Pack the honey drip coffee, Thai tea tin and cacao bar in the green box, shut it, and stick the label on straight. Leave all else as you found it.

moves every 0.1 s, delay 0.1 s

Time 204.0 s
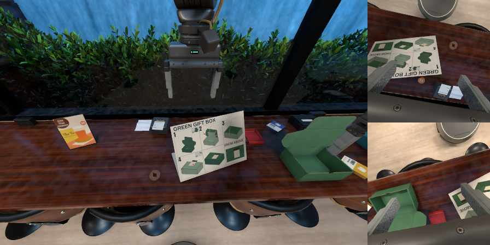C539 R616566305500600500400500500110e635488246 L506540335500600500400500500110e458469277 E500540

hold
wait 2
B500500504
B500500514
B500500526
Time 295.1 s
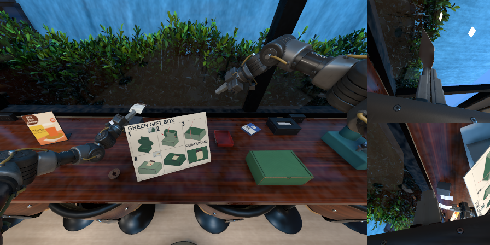C539 R544571406445574538495543410000e606526321 L426604407546481587503403477000e372582301 E500540

B500500512
B500500522
R497499499 B500500531
L496501499 B500500539
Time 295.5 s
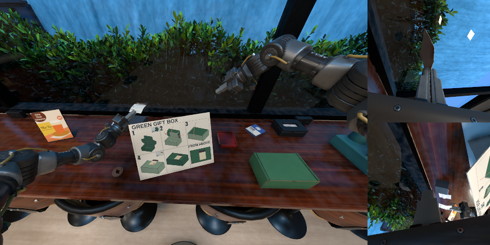C539 R544572406444574538495542410000e606526319 L426604407546481587503403477000e372582303 E500540

R496500500 B500500546
B500500553
L500499499 B500500559
B500500565
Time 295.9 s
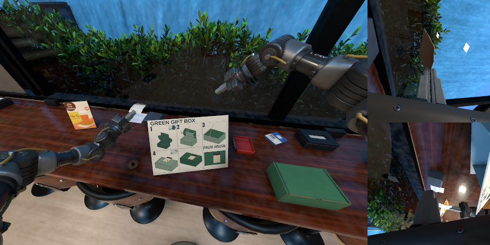C539 R544572406445574538495542410000e607526318 L426604407546481587503403477000e374582303 E500540

R499499499 B500500571
L498500499 B500500575
R498499500 B500500579
B500500579
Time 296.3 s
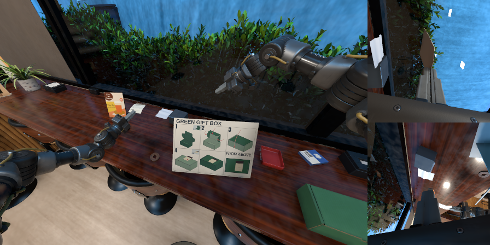C539 R544572406445574538495542410000e608526317 L425604407546481587503403477000e374582304 E500540

B500500581
B500500581
B500500582
B500500579
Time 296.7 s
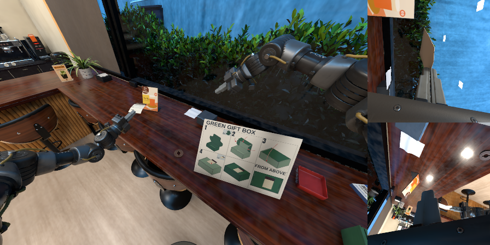C539 R544572406445574538495542410000e605526321 L426604407546481587503403477000e371582300 E500540

B500500578
B500500573
B500500569
B500500564
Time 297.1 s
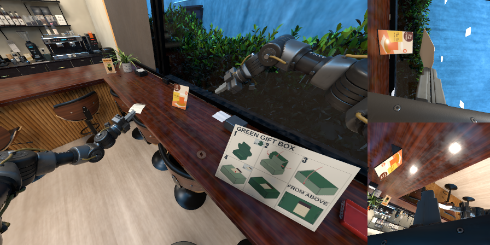C539 R544572406445574538495542410000e608526318 L426604407546481587503403477000e374582304 E500540

B500500556
L502499500 B500500551
R502500499 B500500543
B500500535
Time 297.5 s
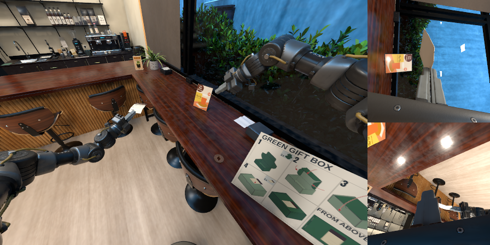C539 R544572406445574538495542410000e605526321 L426604407546481587503403477000e372582301 E500540

B500500526
L502499500 B500500518
R503500500 B500500509
R503500500 L503500501 B498500503
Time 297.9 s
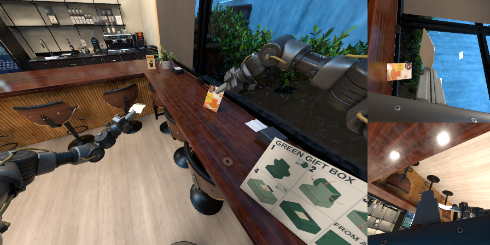C539 R544572406445574538495542410000e606526320 L426604407546481586503403477000e372582301 E500540

B492500500
B485500498
B477500498
L499497495 B469500498
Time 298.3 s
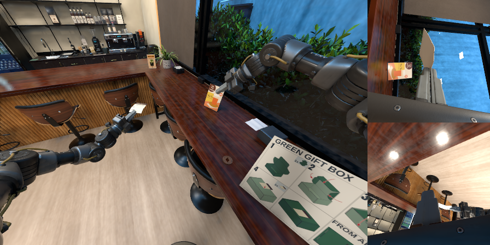C539 R544572406445574538495542409000e605526321 L426604407546481587503403477000e372582301 E500540

B462500498
B456500497
B450500497
B444500497
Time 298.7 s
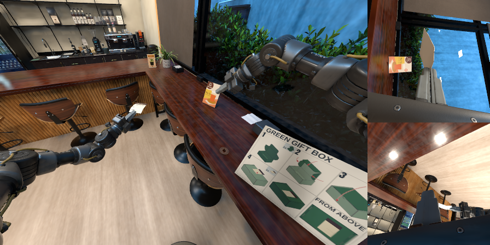C539 R544572406445574538495542410000e605526320 L426604407546481587503403477000e372582301 E500540

B439500497
B436500497
B434500496
B431500496
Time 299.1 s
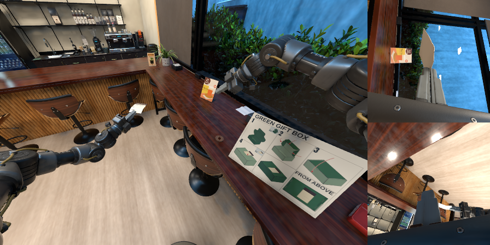C539 R544572406445574538495542410000e605526324 L426604407546481587503403477000e372583305 E500540

B428501496
B430500496
B430500498
B430500498
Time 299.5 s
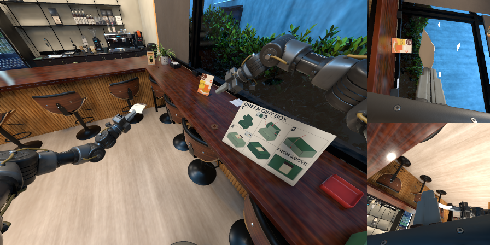C539 R544572406445574538495542410000e605526324 L426604407546481587503403477000e372583305 E500540

B433500496
B435500496
B438501496
B444501497
